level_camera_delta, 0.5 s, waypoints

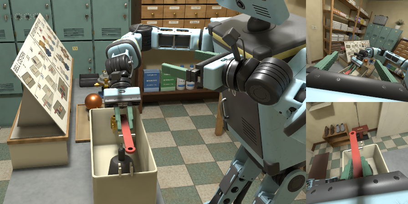R -69 527 889, 15 64 -75, -98 0 -19, 24. L 80 263 746, -73 7 68, 68 -4 73, 110. Base. Camera 798, 1 44 90, 100 -3 0

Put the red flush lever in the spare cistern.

R502525436499500500487 L500500500 B500500500
